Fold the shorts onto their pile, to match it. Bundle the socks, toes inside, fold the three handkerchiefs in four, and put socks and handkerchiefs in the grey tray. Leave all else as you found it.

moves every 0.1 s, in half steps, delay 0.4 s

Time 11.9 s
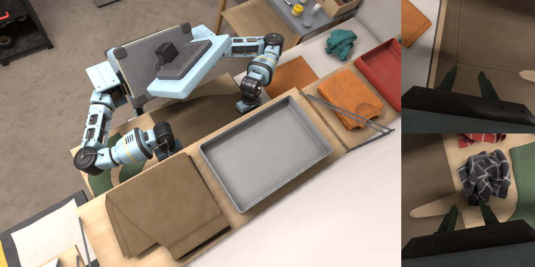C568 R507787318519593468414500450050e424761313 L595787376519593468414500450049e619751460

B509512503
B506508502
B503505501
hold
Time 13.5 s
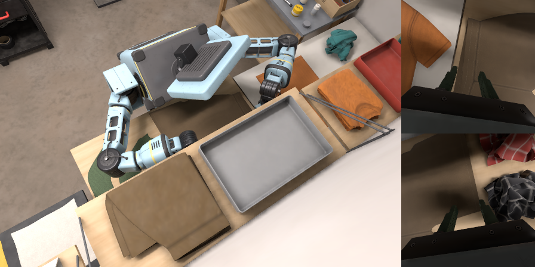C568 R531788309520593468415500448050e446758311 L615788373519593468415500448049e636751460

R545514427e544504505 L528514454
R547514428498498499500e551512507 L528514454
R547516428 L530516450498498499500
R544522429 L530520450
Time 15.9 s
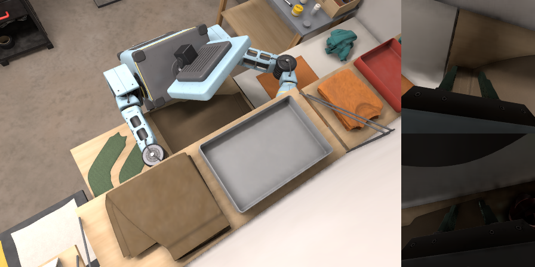C568 R561804261520593468416500446050e486764320 L634805340520593469416500446049e633757434

R501510498
R501510498500500500490 L499504497500500500491
R503510499500500500490 L498506496
R504508501500500500490 L495506497500500500490
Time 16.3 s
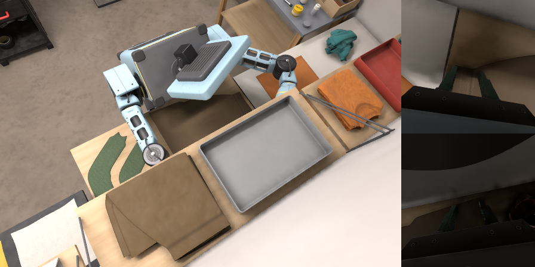C568 R561805261520593468416500446050e487764321 L634805341520593468416500446049e633758434

R506508502 L493506496
R506508502502500501493 L493506496501500503492
R508508503 L494506494
R506506502500500500492 L496506495500502500493
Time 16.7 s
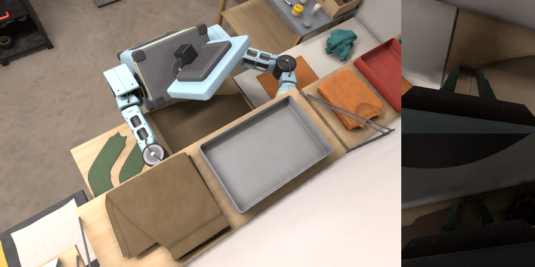C568 R562804261520593468416500446034e487765321 L634805340521593468416500446035e633758434

R508506503 L493506496
R506508502500500500493 L493506496502500501492
R508508503 L493506496
R507506504502500501494 L493506496500500500495
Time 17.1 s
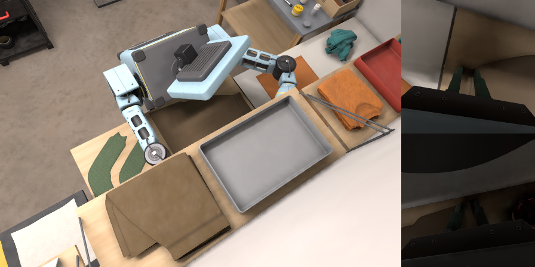C568 R563804262520593468416500446021e488764321 L633805339520593468416500446021e633758433

R507506504 L493506496
R508508503500500500495 L493506496
R508508503501500498495 L493506496
R507506504501500498495 L496506495
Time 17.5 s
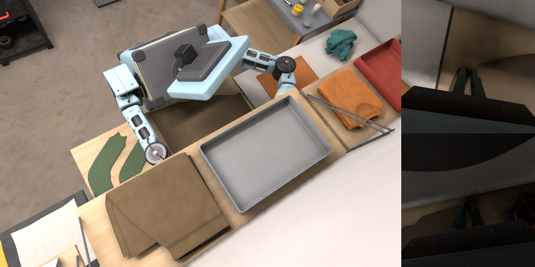C568 R564804262520593468416500446010e489764322 L631805339520593468416500447007e632758432

R505508503500500500495 L498506496
R503508499
hold
hold
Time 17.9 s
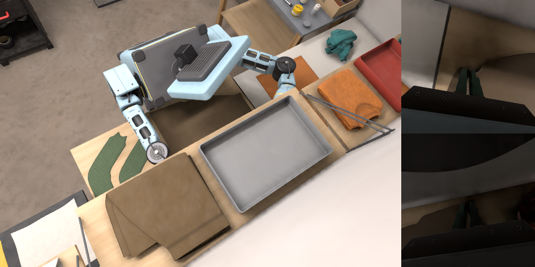C568 R565804263520593468416500446009e490764323 L630805338521592468415500447007e632758431

hold
R501496503 L498498499500500500500
R498482506497500498500 L497490501497500498500
R493462510493500496500e463484480 L498476503492500497495e500486514
R488450518492500495500e455478478 L497466505491500496500
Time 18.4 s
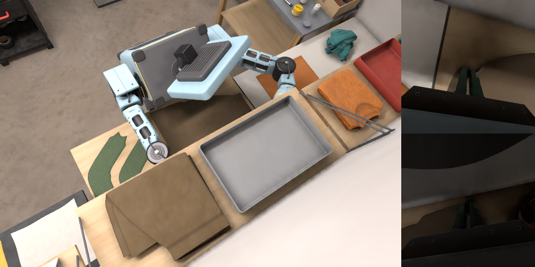C568 R566804263520593468416500446008e491764323 L630805338521592468415500447007e632758431

R486448525492500495500 L497464505492500495500
R487454527490500493500 L496466507490500493500
R484458532491500492500 L496466507488500492500
R479462536490500493500 L495470508490500493500
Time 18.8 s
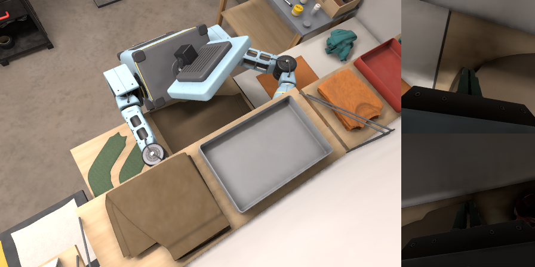C568 R565799265522591464416499446008e486763320 L630801338522591465416500446002e632756433

R478464538490500493500 L493474510490500493500
R477470540490500493500 L494476513490500493500
R474474543490500493500e456488490 L492476512490500493500
R473478545492500495500 L492478512490500493500
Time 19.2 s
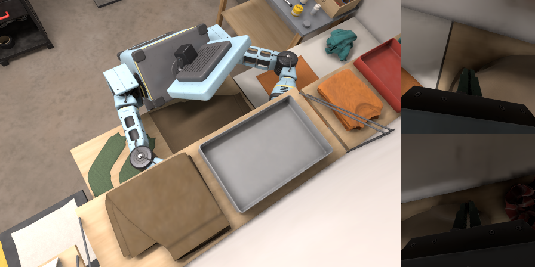C568 R561789272527586457416500446008e475760316 L629794340527586458415500447002e633754437

R473482545492500495500 L492482512490500493500
R473488545493500496500 L492486512492500495500
R479492536495500497500 L495490511493500496500
R484496525495500497500 L497494508
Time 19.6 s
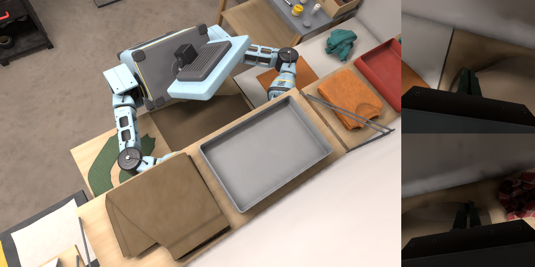C568 R556783280531582451416500446008e465758313 L627789342531582452415500447002e634752441

R491500513 L498498503498500499500
R498500503
hold
L502500501
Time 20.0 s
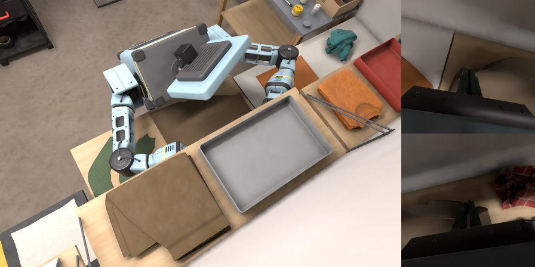C568 R550779290534577446416500446008e458757312 L625786345534577446415500447002e635752445

hold
hold
hold
B498500500
B492500500
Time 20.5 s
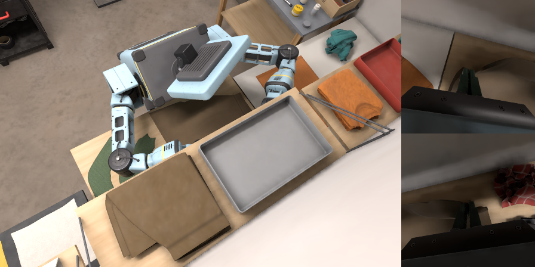C568 R550779291535576446416500446008e456758312 L625786345534577446415500447002e635752446

B480500500
B468499499
B457499499
B448499499
B442500499
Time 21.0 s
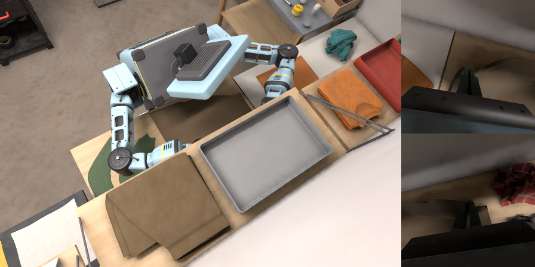C568 R549780292534577446416500446008e456758313 L624786346534577446415500447002e634752447

B438500499
B437499499
B438499499
B443500499
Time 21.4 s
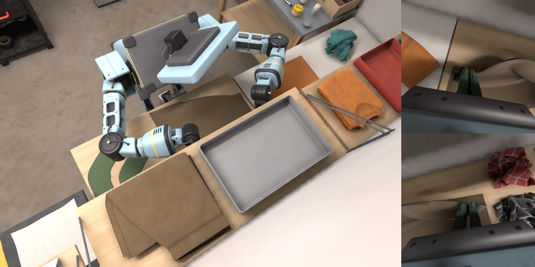C568 R537779309534577446415500447008e446758328 L613786363534577446415500447002e625752461

B449500499
B458500499
B468499500
B479499500
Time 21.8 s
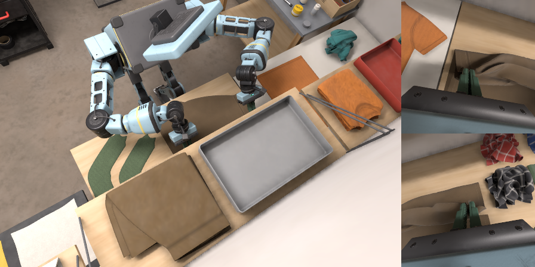C568 R521779333534576445415500447008e430758352 L597785387534577446415500447002e610752485

B492500500
hold
hold
hold
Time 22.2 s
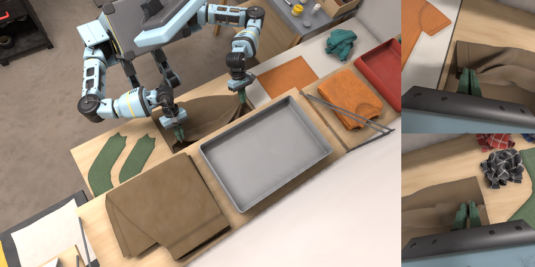C568 R512779348534576445415500447008e420758368 L588785401534577445415500447002e599752501

hold
hold
hold
hold
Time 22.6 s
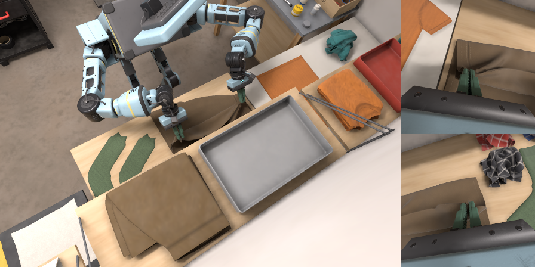C568 R512779348534577445415500447008e419758370 L588786401534577446415500447002e598752502

hold
hold
hold
hold
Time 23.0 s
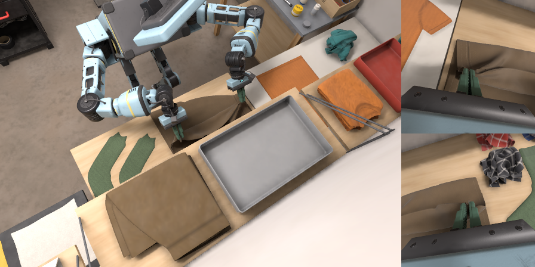C568 R512779348534576445415500447008e419758370 L588786402534577446415500447002e598752502

hold
hold
hold
hold
R491500513 L499500502498500499500
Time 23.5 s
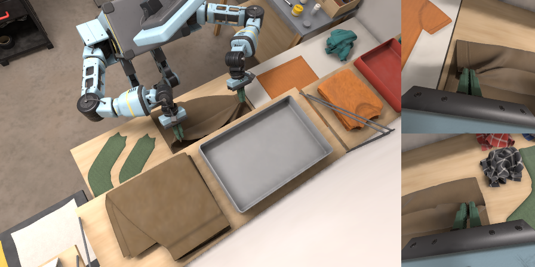C568 R512779348534576445415500447008e419758370 L588786402534577446415500448002e598752503

R481500528 L497500505497500498500
R472500544498500499500 L496500509495500497500
R465500554 L495500511493500496500
R461500560498500499500 L494500513492498495500
R461500560e474492500 L494502513492498495500
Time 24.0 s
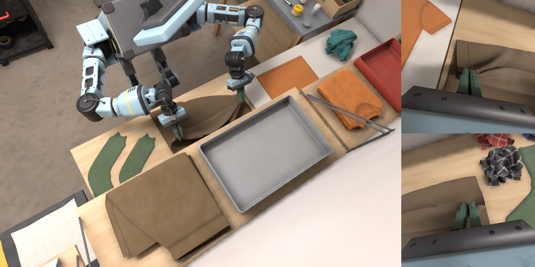C568 R510779350534576445415500447008e418758370 L588786402534576445415500448002e598752503

R462502561500500500500 L495504516492500495500
R462504561499500502500 L493504517491500496500
R463512560 L493508517489498495500
R464522555502500501500 L492514516488498492500
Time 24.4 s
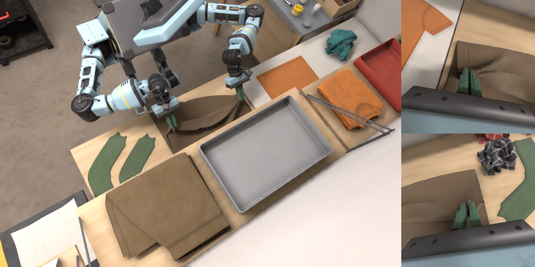C568 R503779362536575444415500447008e413758370 L586786404537572441415500447002e599753506

R468536549 L492524516488500492500
R473550545503500502500e492514497 L492530516488500492500
R477558540 L493534517488500492500
R479558532503500502500 L493536514490500493500
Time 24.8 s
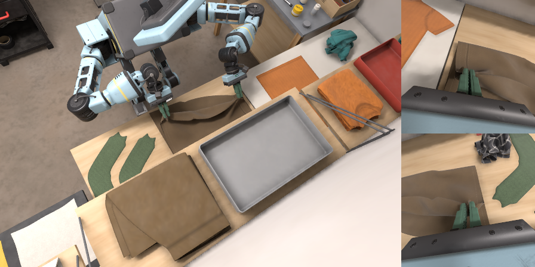C568 R494781376535575444415500447008e409758370 L585787408541565436416500446002e600756510

R485548523 L495530511492500495500
R489534517 L496522509495500497500
R495520511 L497512505497500498500
Le500494500
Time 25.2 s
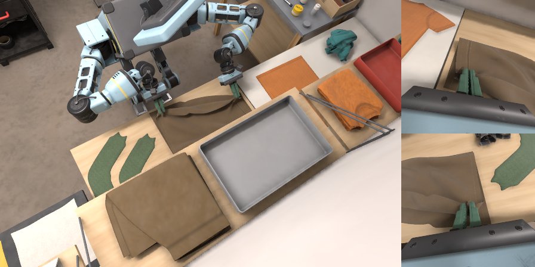C568 R489791384535576445415500447008e408761369 L583793411544558431415500447002e601761514

L500500500
hold
hold
hold
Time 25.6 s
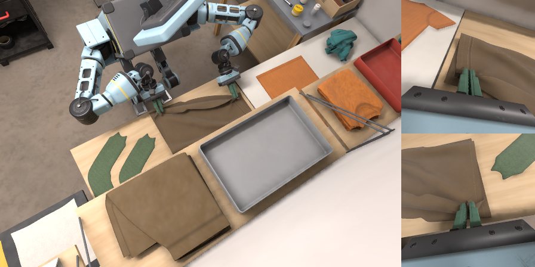C568 R486799388535576445415500447008e408766369 L582798413545553428415500447002e601764516

R503482492 L502488497502500501500
R508462484498500499500 L503476495
R516444475495500497500 L505462489502500501500
R522430467493500496500e501460503 L508456484503500502500
R526426460495500497500 L510452480503500502500
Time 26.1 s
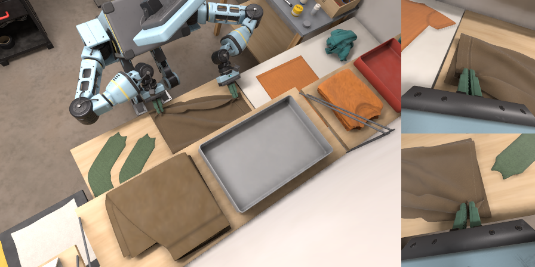C568 R487799388534577446416500447008e408766369 L582798413545553428415500447002e601763516

R528426456495500497500 L513454480503500502500
R531430453493500496500 L515456477503500502500
R530434450492500495500 L515460474
R533436445490500493500 L518462469e496476481
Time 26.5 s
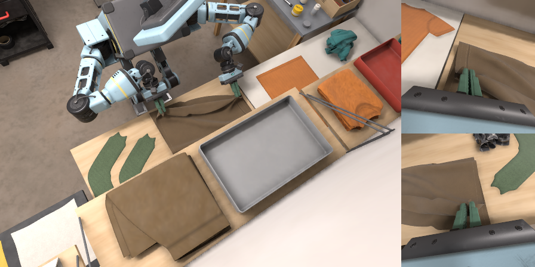C568 R490785382536574443415500447008e408760369 L584789410544555429415500447002e601760515

R537440443490500493500 L521466468
R538444441490500493500e512480503 L522468467
R538448439488500492500e514480504 L523470465
R538450439487500491500e517486504 L521470464
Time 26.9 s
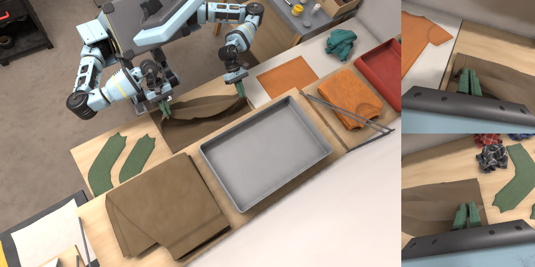C568 R497770371538570440416500446008e410754370 L587780405543557430415500447002e600756511

R532456447487500491500e515490503 L519474467
R506490487490500493500 L504496493497500498500
R479528532 L488518518493500496500
R467546555 L481528533493498496500
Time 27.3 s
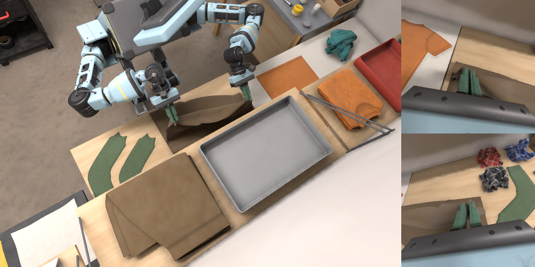C568 R505759359541564435415500447008e413749371 L592774398544557431415500447002e599752506

R464552558 L480532535495498497500
R466558556e481516497 L481536533495500497500
R466564552 L483540530495500497500
R468568549503500502500 L484542528497500498500
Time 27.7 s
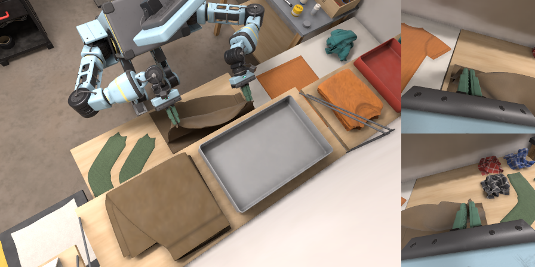C568 R506758358544557431416500446008e413750371 L592773397545554429415500447002e599752505

R472572544507500504500 L485544526e502514516
R474576540508500505500 L486548525e501514513
R475578539508500505500 L487550523e503522514
R478580533508500505500 L490552520e502522511
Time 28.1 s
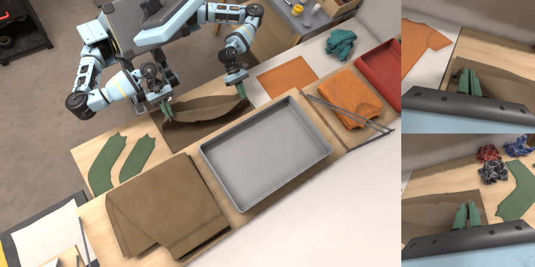C568 R498771370544558431416500446008e409754370 L588781404546550427416500446002e600757511

R481578528508500505500 L492552516e502520508
R486566522507500504500 L492544512
R491546513505500503500 L495530508
R496524507 L498516503
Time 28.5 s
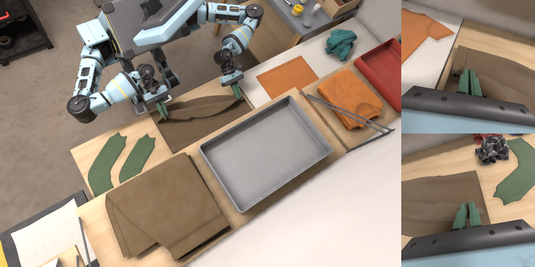C568 R492788379542563434416500446008e407762369 L585792409546550427415500447002e601761514

R499508502
hold
hold
hold
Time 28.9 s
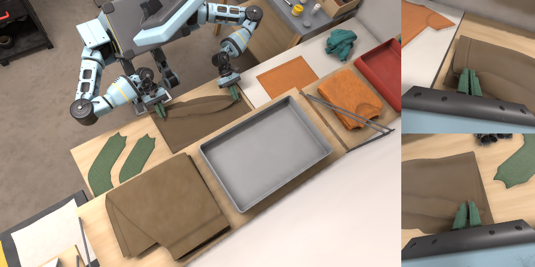C568 R490801383540567437416500446008e407769369 L584800412546550427415500447002e601765516

R497500498500500500512 L505500503500500500512
R492500495500500500524 L508500505500500500527
R490500493 L510500507
R489500495500500500534 L510500507500500500514
R491498496 L507496507
R491492499 L503492509502500501500
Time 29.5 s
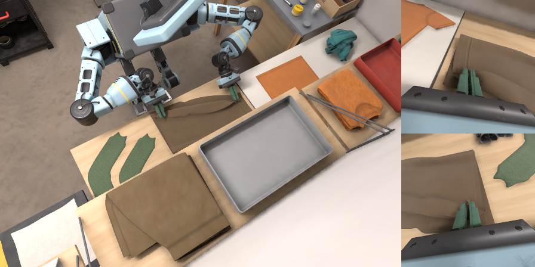C568 R489801383540567437416500446008e407770369 L584801412546550427415500447011e601766516

R492482505507500504500 L500482512507500504500
R492472509513500509500e500468500 L494472513512500508500
R493460510518500512500 L489462517518500512500
R493452510520500513500 L489456517523500513500
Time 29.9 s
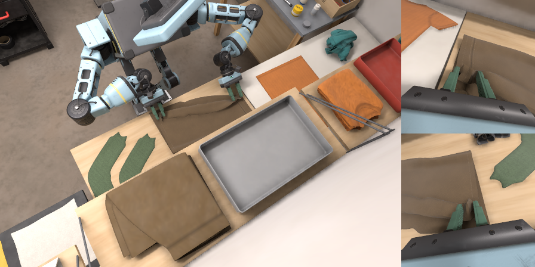C568 R487801381540567437416500447031e404770369 L586800413546550427415500447039e601766519

R495454508520500513500 L492454512521500511500e497458491
R497462505518500512500e505462503 L497460505518500512500
R499478502512500508500e501470503 L499478502512500508500
R500492500
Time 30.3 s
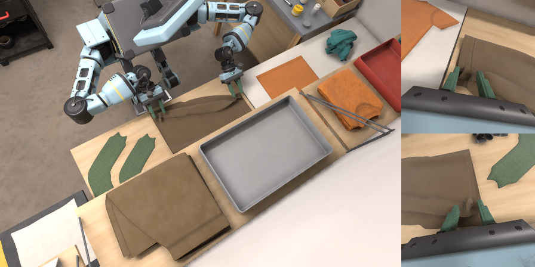C568 R485795383536574444415500447042e403764369 L585795417543559432416500447039e601762520

L500498500
R500500500
R503500499500502500507 L501500498502500501508
R512502493503504502500 L499502490505500503500
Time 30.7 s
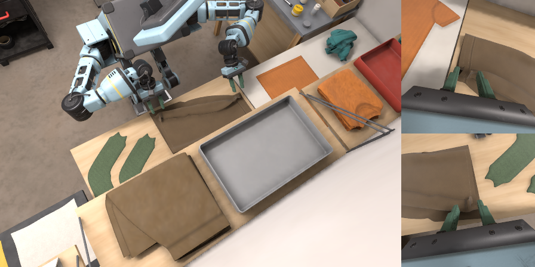C568 R484787384529584454416500446042e404757370 L584787418538571440415500447039e600755518

R522502485509506504520 L499504480512502508514
R531504478514508507500 L499506468518502512500
R540506476518510509514 L498506463525502514514
R541510477520512510500 L495510461528504516500
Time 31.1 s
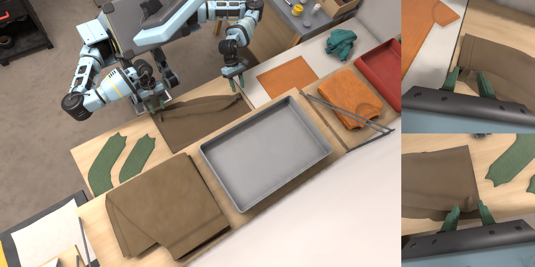C568 R485787384529584454415500447043e404756370 L584786418538571441415500447047e600755518

R540512479521514509514e546492503 L494510462528504516515
R536512481521514509500e540488505 L493512467528504516500
R534512484521512509512 L492512468528502516513
R535516487521510509500 L491516470528502516500
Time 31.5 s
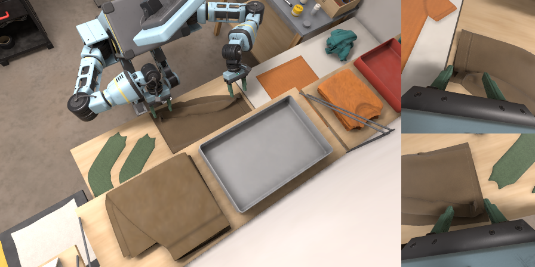C568 R491787380522590461412501452076e411757370 L583788412531581450415500448075e599752508

R533522490521510509505 L490522472528502516505e475494436
R528538494519508508500 L488538475526502515500
R524552496519506508503 L487552480525500514503
R518550498516504505500 L491554485520500513500
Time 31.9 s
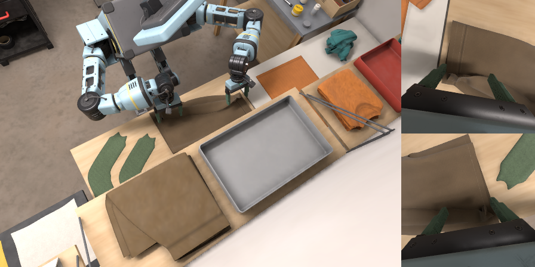C568 R500790376511596475408501461102e421756370 L582790404518593469413500450102e596750494

R513536499511502502500 L495540490513500509500
R506520502506502502500 L496518495
L498506499
R500500500
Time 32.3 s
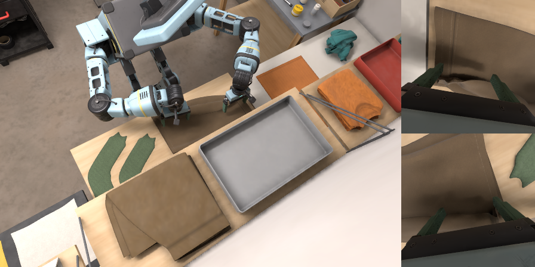C568 R506798374503599490405500467110e429761372 L579798399506599489413500451110e590752480

hold
hold
hold
L500498500
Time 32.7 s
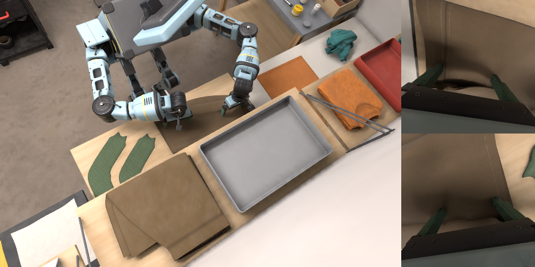C568 R508803374501600495405500469110e431764372 L578804397502600495413500451110e589755476

hold
hold
L501500498
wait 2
R498502506 L497502505
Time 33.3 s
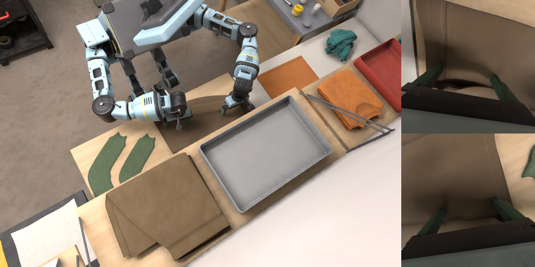C568 R508803374502600495405500469110e431764372 L578804397502600495413500451110e589754476

R497504512 L494504513
R492504519 L491504521
R490502527 L489502524
R489500528 L487500527
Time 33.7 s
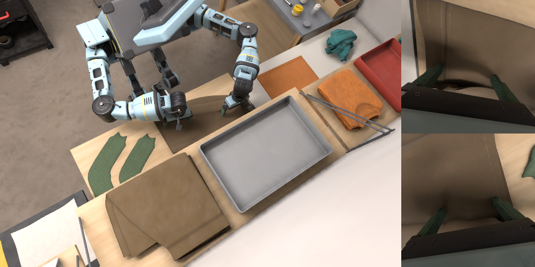C568 R508803374502600495405500469110e431764372 L579804397502600495413500451110e589754476

R489500528e494494498 L487500527e508492520
R490500529 L487500527
R491500528 L487500527
R491500528 L489500528502500501500
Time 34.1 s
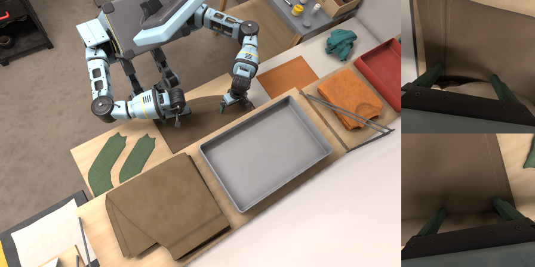C568 R506804379502600495405500469110e430765372 L576804402503600495413500451110e590755479

R490500527 L490500527
R490500522 L491500521
R495500516 L493502514
R497500508 L496502507
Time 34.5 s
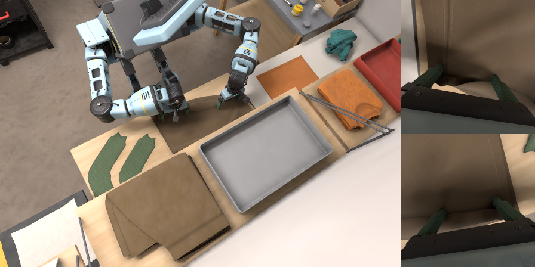C568 R504804385502600495405500469110e429764371 L573804408503600495413500451110e593754484

L498500503
R500500500
L500500500
L500500500
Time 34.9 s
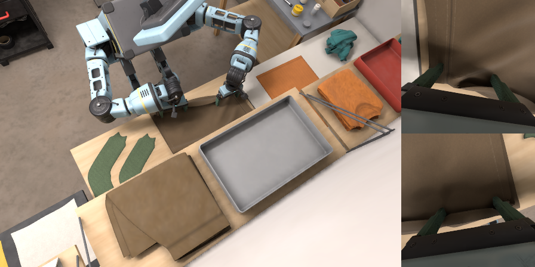C568 R502804390502600495405500469110e428764371 L572804412502600495413500451110e594754487

R499498504 L499496504502500497500
R496498509 L498492511504500493500
R492498519 L492494519
R489498524 L488498526502500497500
R490500527 L489500528
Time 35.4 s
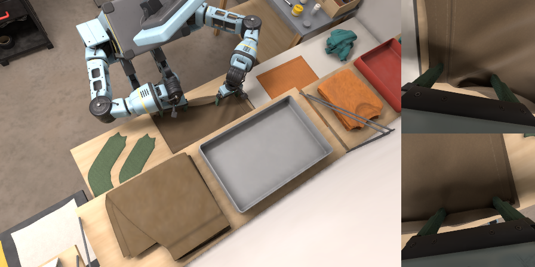C568 R502804390502600495405500469110e428765371 L572804412503600496413500451110e594754488

R490500527e496482499 L489500528
R490500527e493466500 L487500527
R490500527 L486500529
R489500528 L486500529e506494520
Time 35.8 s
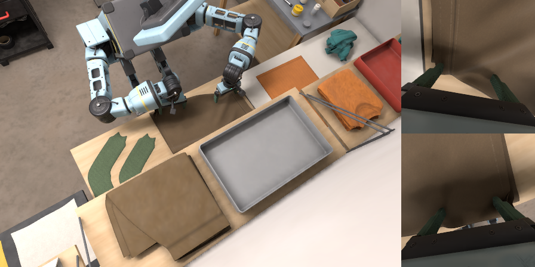C568 R500804394502600495405500469110e428764371 L570803417506600498413504451110e595753489

R490500527 L487502527500500500500
R491500525 L487500527
R490500527 L486500529
R489496524 L487498527
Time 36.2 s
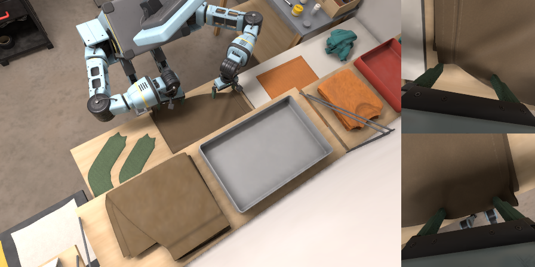C568 R498804400502600495405500469110e427760371 L567803423506600498413504451110e596753493

R490492522 L488494526
R493484517 L490484520
R497476512 L494478513
R497478508 L497478508
